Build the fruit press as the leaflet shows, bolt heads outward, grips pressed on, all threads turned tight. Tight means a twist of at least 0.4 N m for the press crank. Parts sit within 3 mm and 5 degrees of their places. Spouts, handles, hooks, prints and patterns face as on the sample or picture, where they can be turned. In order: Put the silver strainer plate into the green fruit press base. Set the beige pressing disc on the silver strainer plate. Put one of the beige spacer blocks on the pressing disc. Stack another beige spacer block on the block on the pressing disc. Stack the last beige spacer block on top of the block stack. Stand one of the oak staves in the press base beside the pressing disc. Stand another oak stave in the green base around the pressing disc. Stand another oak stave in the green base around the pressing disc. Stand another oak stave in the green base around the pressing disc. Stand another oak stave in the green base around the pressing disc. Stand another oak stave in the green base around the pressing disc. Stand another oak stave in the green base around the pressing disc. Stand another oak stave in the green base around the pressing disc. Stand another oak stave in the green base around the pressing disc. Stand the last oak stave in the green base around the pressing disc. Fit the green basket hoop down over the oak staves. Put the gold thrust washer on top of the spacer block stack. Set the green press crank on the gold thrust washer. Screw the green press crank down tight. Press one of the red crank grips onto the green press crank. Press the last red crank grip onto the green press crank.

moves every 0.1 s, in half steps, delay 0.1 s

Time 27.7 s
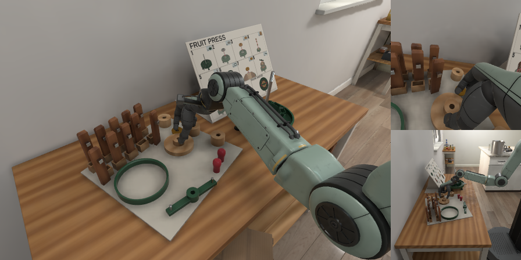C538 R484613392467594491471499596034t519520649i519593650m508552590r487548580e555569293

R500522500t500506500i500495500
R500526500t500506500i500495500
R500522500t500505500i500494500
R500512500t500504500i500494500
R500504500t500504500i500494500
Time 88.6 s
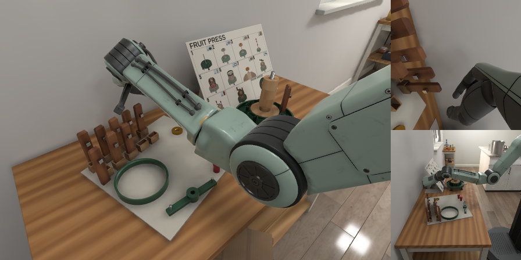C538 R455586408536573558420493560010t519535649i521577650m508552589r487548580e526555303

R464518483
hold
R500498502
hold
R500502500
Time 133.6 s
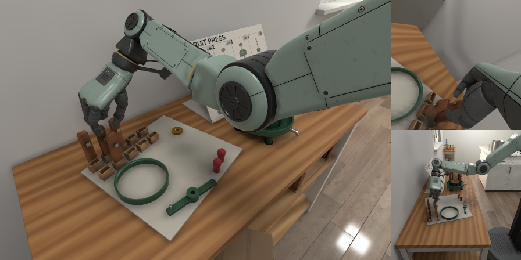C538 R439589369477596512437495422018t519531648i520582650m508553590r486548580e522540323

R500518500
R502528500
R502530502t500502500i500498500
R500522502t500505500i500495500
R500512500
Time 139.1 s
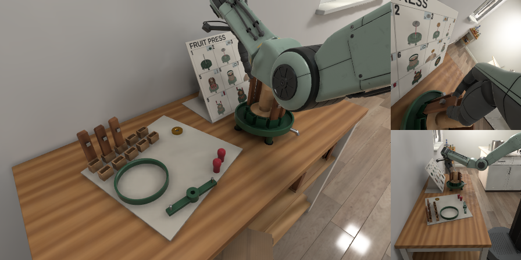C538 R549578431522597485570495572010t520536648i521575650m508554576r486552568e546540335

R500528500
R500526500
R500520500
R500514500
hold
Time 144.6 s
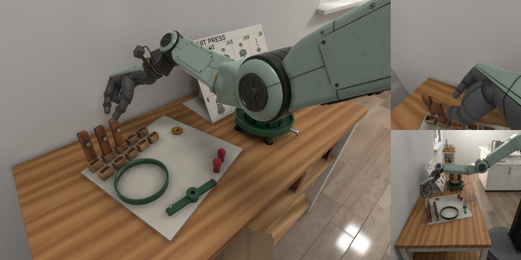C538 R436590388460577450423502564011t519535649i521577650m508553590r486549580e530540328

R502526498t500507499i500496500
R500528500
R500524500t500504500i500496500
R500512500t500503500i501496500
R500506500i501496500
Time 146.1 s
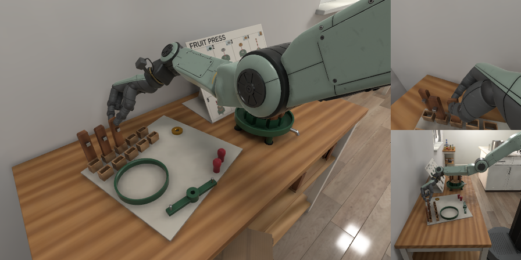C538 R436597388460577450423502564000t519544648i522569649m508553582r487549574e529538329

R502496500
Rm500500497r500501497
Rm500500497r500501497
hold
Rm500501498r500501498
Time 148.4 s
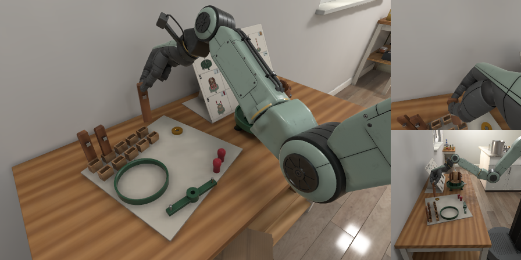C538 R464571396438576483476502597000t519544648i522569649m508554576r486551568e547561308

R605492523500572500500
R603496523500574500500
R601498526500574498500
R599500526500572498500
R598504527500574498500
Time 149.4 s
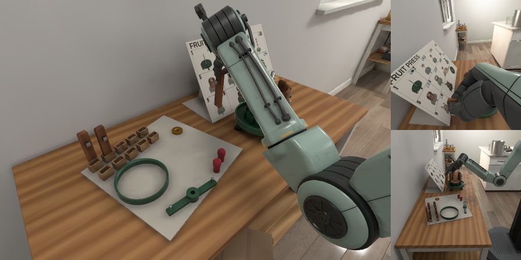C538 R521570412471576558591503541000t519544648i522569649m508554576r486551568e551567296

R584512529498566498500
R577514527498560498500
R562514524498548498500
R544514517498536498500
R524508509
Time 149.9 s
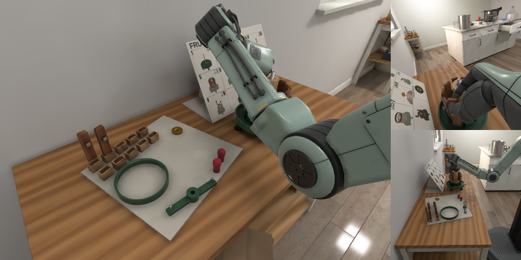C538 R543574420505576564599503489000t519544648i522569649m508554576r486551568e546560309

R507500503500506498500
hold
hold
hold
R498508500500504500500
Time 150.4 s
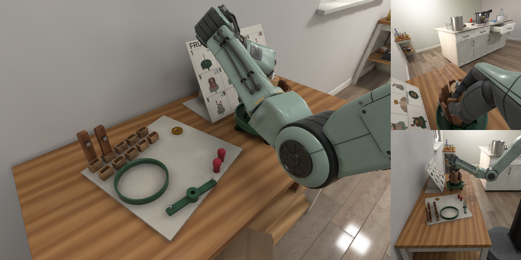C538 R545574420509576564599502483000t519544648i522569649m508554576r486551568e546558312

R496512499500508500500
R496514499
R500516500
R502520500t504516494r500501500
R500520500
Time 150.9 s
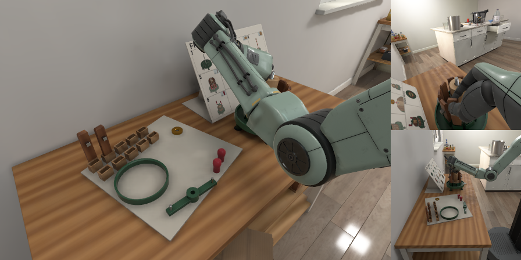C538 R545578420511576563598502480000t519544648i522569649m508554576r486551568e545558313

R500524500
R500526500
R500528500
R500526498
R500520498
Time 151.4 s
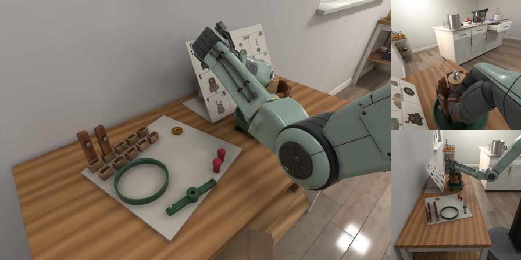C538 R545585420511576564598502480000t520544648i522569649m508554576r486552568e546559312

R500512500
R500508500
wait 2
R500500500t501508498i501492498
Rt499500500i500499500
Rt500499500i500501500
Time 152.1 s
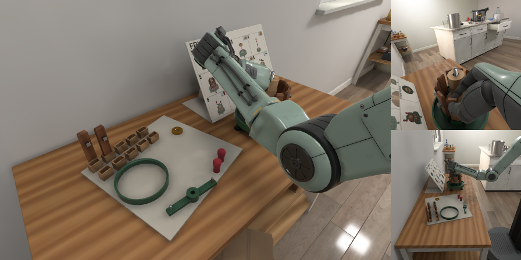C538 R545587420511576564598502480000t520544648i522569650m508554576r486552568e546559311

hold
Rt501500500i500501500
hold
R500498500t500499500
R500492500t500500499i500500499
R500482500
R500470500
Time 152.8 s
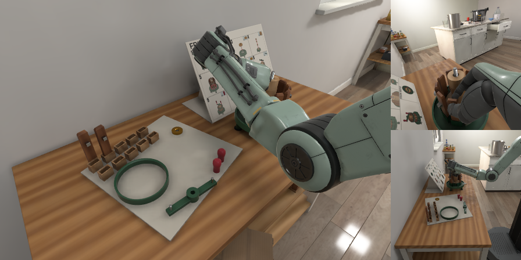C538 R545586420511576563598502480002t520542648i522571649m508554576r486552568e546559311

R496462499500498500500
R471460488498486498500t500498501i500501501m500501504r500498505
R442460477498472498500t499497501i499502501m500498508r500497508
R422470467498460498500m500499505r500497508
R411480463498450500500t500498501i500501500m500499508r500499506
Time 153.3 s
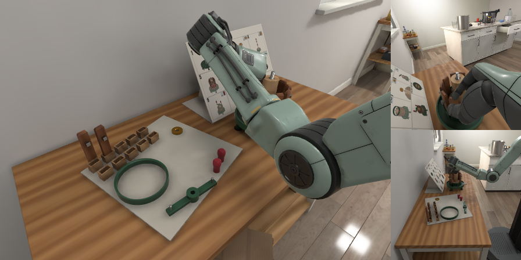C538 R536576417502577563600502495004t520540648i521573650m508553581r487549574e545560309

R407488464498440500500i500501500m500500506r500499504
R405494467498434498500t500497500i500503500m500500506r500500503
R406500469496430499500t500496500i499504500
R406504471496428499500r500500501
R404506471498426498500
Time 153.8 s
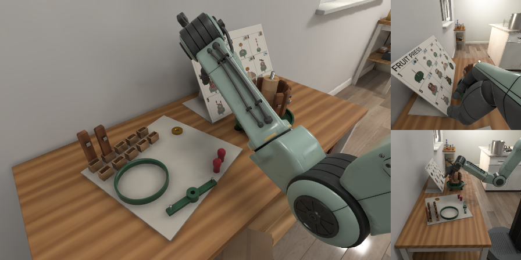C538 R508574407468580551585501552009t519536648i521576650m508553589r486549579e547566296

R402508471497426496500m499500501
R402510471497426496500
R402512471498426498500
R400514472498426498500
R399514474499426496500
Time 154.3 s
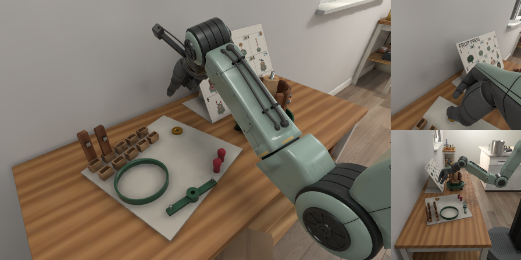C538 R480577397447583518532500595011t519535649i521577650m508553590r487548580e549568293

R399516474499426496500
R398518472500426498500
R398520470500428498500
R398520470500430498500
R404522471502436498500
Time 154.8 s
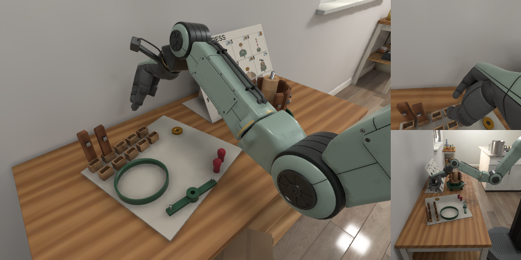C538 R452582388452585481464501593011t519535649i521577650m507553590r487548580e542562303

R410524470502442500500
R418526468500452500500
R428526470500460500500
R455520479500474500500
R482508493500490500500
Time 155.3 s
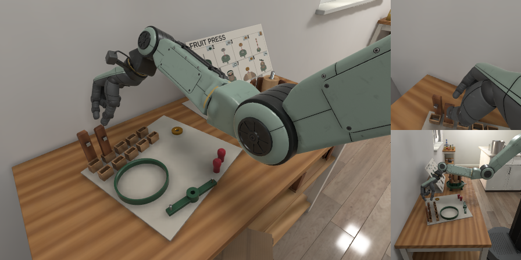C538 R430589378467587462425501566011t519535649i521577650m507553590r487548580e529549316

hold
hold
hold
hold
R500502500
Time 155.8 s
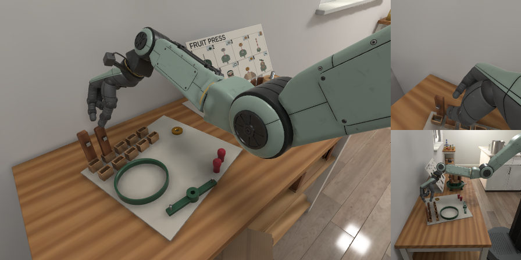C538 R429589378468587461424501565011t519535649i521577650m507553590r487548580e527547317

R500502500
R500502500
hold
hold
R500508500
R502516500t500502500i500499500
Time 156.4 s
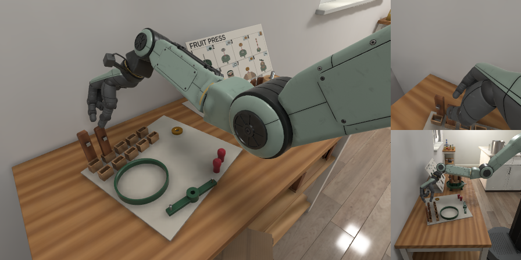C538 R429590378468586461424501565011t519535649i521577650m507553590r487548580e527547317

R502526500t500505500i500496500
R502530500
R500524498t500504500i501496500
R500512500t500504500i501496500
R500504500t500504500i501496500
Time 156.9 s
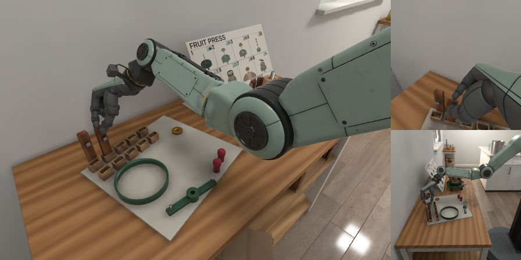C538 R429596378468586461424501565005t520540649i521573650m507553590r487548580e527548317

Rt500504500i500496500
Rt500504500i500496500
Rt500503499i500496499m500500499
Rt501510496i502490496m501500496r500500497
Rt502517493i503483493r500500496
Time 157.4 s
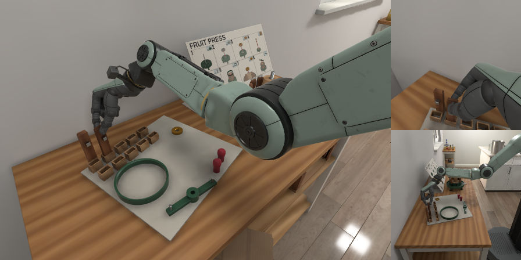C538 R429597378468586461424501565000t520543649i521570651m507553590r487548580e527548317

Rt502518493i503483493m500500496
Rt502518494m500500496r500500497
Rm500500496r500500497
Rm500500496r500500497
R500498500m500500496r500501497
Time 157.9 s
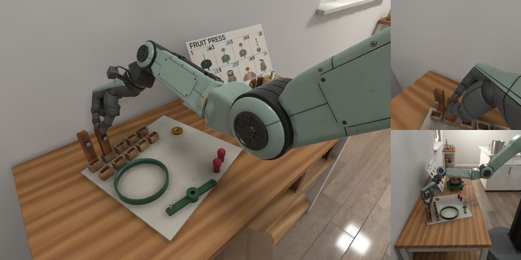C538 R429597378468586461424501565000t520544648i522569650m508553583r487548574e527548317

Rr500501497
R502498498m500500497r500501497
Rm500500497r500501497
R500500500
Rm500501497r500501498
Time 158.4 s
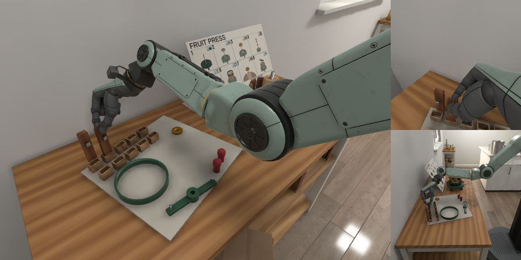C538 R429596378468587461424501565000t519544648i522569650m508553578r487550570e527548316

R500492500
R500478500
R500460500
R500442500
R521436504500502500500
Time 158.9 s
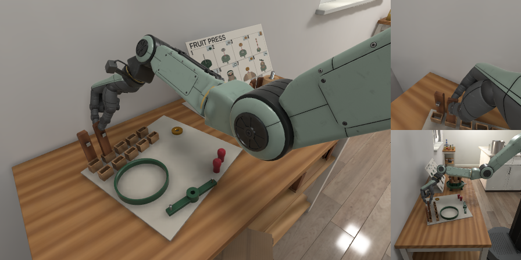C538 R429592378468586461424501565000t519544648i522569650m508554575r486551568e527548317

R560442512500510500500
R592456518498518500500
R605468521498522500500
R609480522498528498500
R609490522500532498500
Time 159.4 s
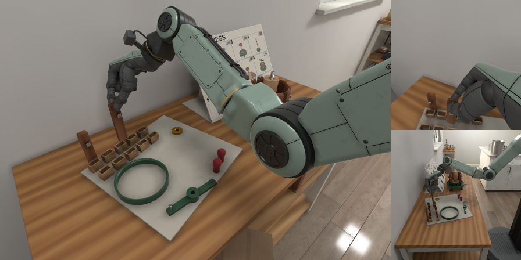C538 R446578382463586466432500574000t519544648i522569650m508554575r486551568e537555313

R609494522500534500500
R611496524500534500500
R613496523498536498500
R611496522498538498500
R609496522500538498500
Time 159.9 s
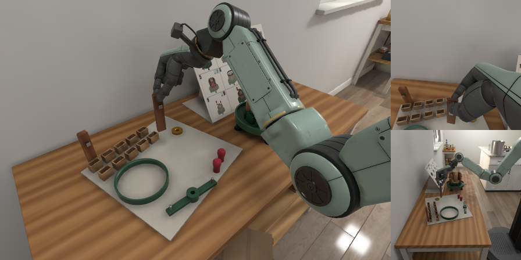C538 R476575388454586479460500592000t519544648i522569650m508554575r486551568e552564303

R609496522500538498500
R611496522500538498500
R608494520500538498500
R608492520500538498500
R609494522500538498500
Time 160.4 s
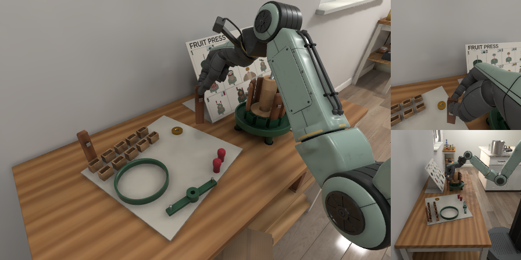C538 R506573395450586497495500600000t519544648i522569650m508554575r486551568e561569295

R609494522500538498500
R609496522500538498500
R609498522500536498500
R607502523500532498500
R605508523500528500500
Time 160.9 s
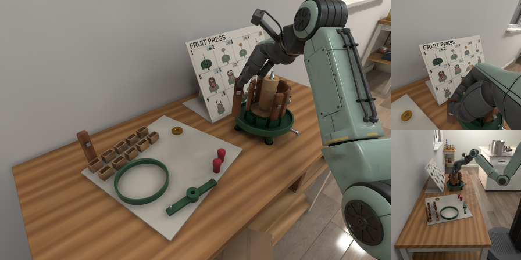C538 R535571401452587514530501596000t519544648i522569650m508554575r486551568e567571291

R599514522500524500500
R571514516500516498500
R532508508
hold
hold
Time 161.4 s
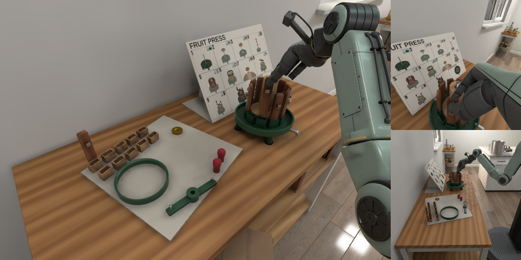C538 R557574406455586522546501589000t519544648i522569650m508554575r486551568e571571291

hold
hold
R502506500500506502500
R502512498502512502500
R499516496
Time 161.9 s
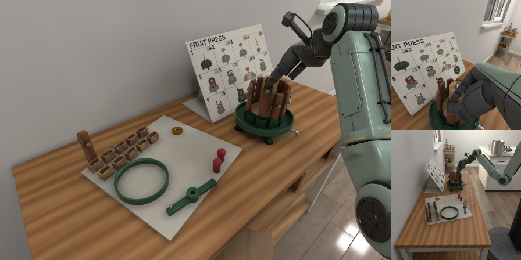C538 R557574406455586523547501588000t519544648i522569650m508554575r486551568e571571290

R498516498
R500520500
R502522502
R502524500
R500526500
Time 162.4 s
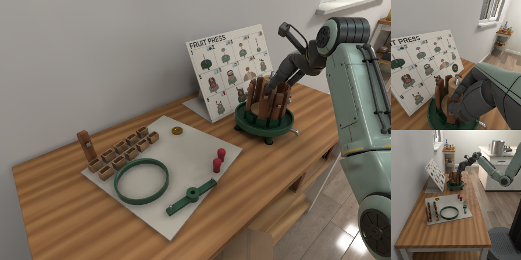C538 R557580406456586525550500586000t519544648i522569650m508554575r486551568e570572287

R500526498
R500526500
R500522500
R500514500
hold
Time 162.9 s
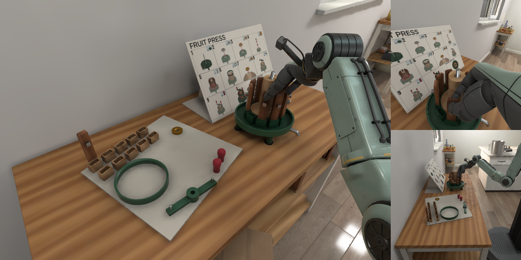C538 R557587406456586525550500586000t519544648i522569650m508554575r486551568e571573284

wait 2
Rt502513496i502487496r500501500
R500500500t501504499i501496499
Rt500499500i500501500r500499500
Rr500499500
Rt500499500i500501500
hold
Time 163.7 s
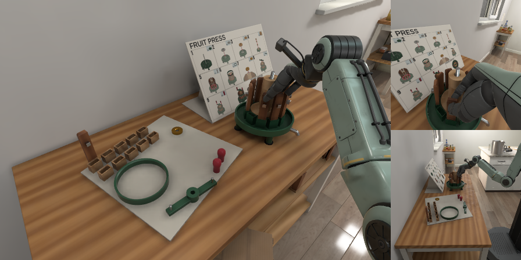C538 R557587406456586525550500586001t519542648i522571650m508554575r487550568e571573283

Rt500498500i500502500
R500492500
R500482500i499501499
R500472500t500499500i499501500m500500502r500499504
R494464499t500499500m500498509r500499506
R463460487500496500500t500498500m500499506r500499506
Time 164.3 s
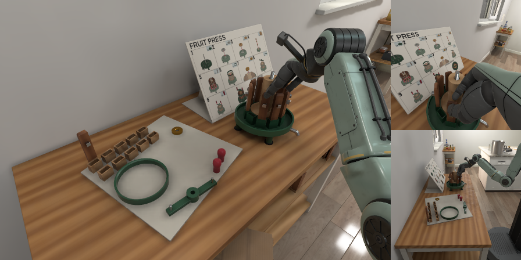C538 R557583406456586526551500586004t519540648i521573650m508554576r487550570e571573285

R428462476500490500500i500501500m500499509r500499507
R404470473500484500500m500500506r500499506
R396482473500478500500m500500506
R393494475500474500500
R395500477500472500500t500497500i499503500m500500502r500500501
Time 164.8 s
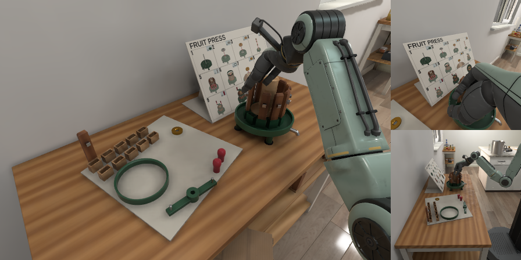C538 R534575399454586520538500592006t519538648i521574650m508553588r487548579e567572286

R395502479500470502500
R394504479500466502500
R393508477500464500500
R394510479500464500500i500501500
R394510479498462502500
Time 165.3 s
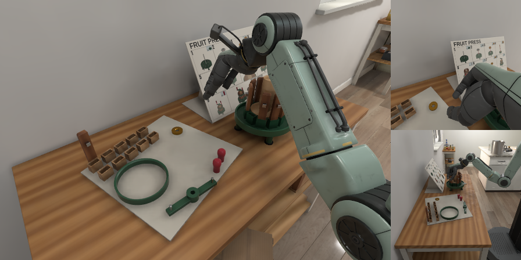C538 R505576392451587505509499600010t519536648i521577650m508552589r487548579e561571288

R394510479498462502500
R394510481500462502500
R392512482500462500500
R392510480500462500500
R392510480500462502500
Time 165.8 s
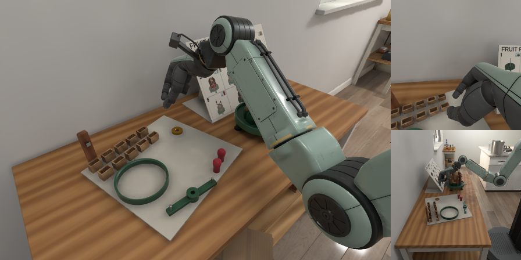C538 R475579386452587487473500596010t519536648i521577650m508552589r487548579e553568296

R394512479500464502500
R394514479500466502500
R393514477498468500500
R393516477500470500500
R393520477500474502500
